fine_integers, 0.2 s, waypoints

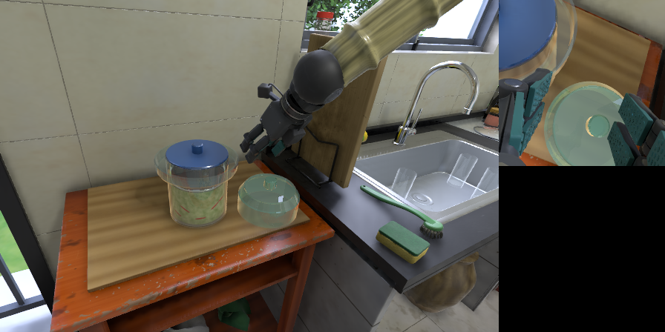R 606 -342 185, 56 -13 -82, -23 -97 0, 66. Camera 253 117 463, 56 -66 -50, -74 -67 7
60563,-34153,18487,29103,-3392,9145,6611

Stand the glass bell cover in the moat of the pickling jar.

59076,-37235,15246,28899,-4120,8886,6758
